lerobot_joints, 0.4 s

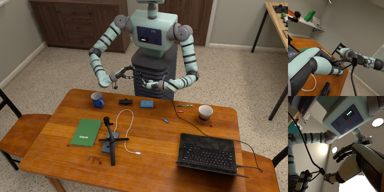R joints 57 37 -60 78 -34 97 -24, 415 7 287, 0 99 11, -89 -5 45, 43, tips 13 11 105, 18 67 105, 3 67 105. L joints 24 26 -6 102 125 -83 47, 432 87 259, -49 -86 -17, -87 49 0, 0, tips 14 -35 106, 21 -39 105, 4 -36 104. Torso joints 265. Base. Camera 1402 538 1151, -65 -30 -69, -39 92 -4
{"right_j1.pos": 56.6, "right_j2.pos": 36.8, "right_j3.pos": -60.0, "right_j4.pos": 77.7, "right_j5.pos": -34.0, "right_j6.pos": 97.3, "right_j7.pos": -23.9, "right_grip.pos": 53, "right_thumb_x.pos": 12.8, "right_thumb_y.pos": 11.4, "right_thumb_z.pos": 104.6, "right_index_x.pos": 17.6, "right_index_y.pos": 66.6, "right_index_z.pos": 105.3, "right_middle_x.pos": 3.4, "right_middle_y.pos": 66.6, "right_middle_z.pos": 105.5, "left_j1.pos": 23.7, "left_j2.pos": 26.4, "left_j3.pos": -5.7, "left_j4.pos": 102.2, "left_j5.pos": 125.1, "left_j6.pos": -82.6, "left_j7.pos": 47.4, "left_grip.pos": 0, "left_thumb_x.pos": 13.5, "left_thumb_y.pos": -34.6, "left_thumb_z.pos": 105.9, "left_index_x.pos": 20.7, "left_index_y.pos": -39.4, "left_index_z.pos": 104.7, "left_middle_x.pos": 3.8, "left_middle_y.pos": -35.7, "left_middle_z.pos": 103.9, "t1.pos": 264.6, "forward.pos": 0.0, "left.pos": 0.0, "turn_left.pos": 0.0}

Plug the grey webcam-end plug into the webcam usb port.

{"right_j1.pos": 57.2, "right_j2.pos": 35.4, "right_j3.pos": -60.1, "right_j4.pos": 77.6, "right_j5.pos": -33.5, "right_j6.pos": 95.2, "right_j7.pos": -22.8, "right_grip.pos": 53, "right_thumb_x.pos": 12.9, "right_thumb_y.pos": 11.5, "right_thumb_z.pos": 104.6, "right_index_x.pos": 17.6, "right_index_y.pos": 66.5, "right_index_z.pos": 105.4, "right_middle_x.pos": 3.4, "right_middle_y.pos": 66.3, "right_middle_z.pos": 105.4, "left_j1.pos": 23.8, "left_j2.pos": 26.5, "left_j3.pos": -5.7, "left_j4.pos": 102.2, "left_j5.pos": 125.1, "left_j6.pos": -82.6, "left_j7.pos": 47.5, "left_grip.pos": 0, "left_thumb_x.pos": 14.2, "left_thumb_y.pos": -54.0, "left_thumb_z.pos": 98.9, "left_index_x.pos": 16.7, "left_index_y.pos": -28.7, "left_index_z.pos": 99.4, "left_middle_x.pos": 3.5, "left_middle_y.pos": -34.0, "left_middle_z.pos": 102.9, "t1.pos": 264.7, "forward.pos": 0.0, "left.pos": 0.0, "turn_left.pos": 0.0}
